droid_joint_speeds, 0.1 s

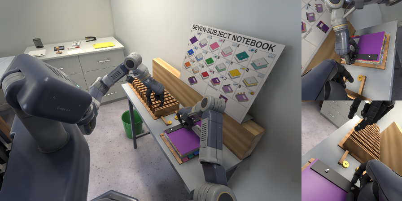R joints 5 81 -53 63 86 -88 -35, 523 73 42, 0 1 -100, 3 100 1, 11, tips 17 29 106, 18 64 108, 6 45 63, -10 43 56, -22 42 51. L joints 60 90 -49 102 101 -93 -1, 435 204 124, 0 0 -100, -68 73 0, 22, tips 15 -21 125, 15 -72 125, 6 -44 74, -10 -40 66, -22 -39 60. Torso joints 337. Base. Camera 133 -320 594, 37 71 -60, 88 -47 -1

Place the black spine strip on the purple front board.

[0.00, 0.00, 0.00, 0.00, 0.00, 0.00, 0.00, 0.82, -0.003, -0.024, -0.001, -0.002, 0.023, 0.001, 0.000, 0.000, 0.000, 0.000, 0.000, 0.000, 0.000, 0.000, 0.000, 0.00, 0.00, 0.00, 0.00, 0.00, 0.00, 0.00, 0.77, 0.000, 0.000, 0.000, 0.000, 0.000, 0.000, 0.000, 0.000, 0.000, 0.000, 0.000, 0.000, 0.000, 0.000, 0.000, 0.000, 0.000, 0.000, 0.00]
